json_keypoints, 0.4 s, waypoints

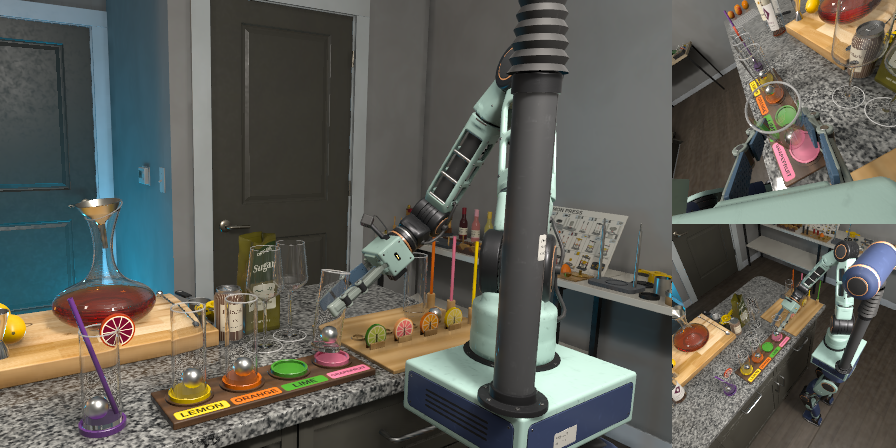R 383 108 1060, 13 80 -59, 96 -26 -13, 58. Base. Camera -521 728 1397, 81 -56 -16, -57 -82 2
{"arm": {"points": [367.2, 12.0, 1131.1, 345.8, 117.5, 1065.4, 420.2, 97.6, 1055.2]}, "base": [0.0, 0.0, 0.000]}

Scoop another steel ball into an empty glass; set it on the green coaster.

{"arm": {"points": [373.4, 89.9, 1130.6, 355.4, 188.6, 1056.5, 422.5, 176.4, 1055.3]}, "base": [-0.1, 0.0, 0.000]}
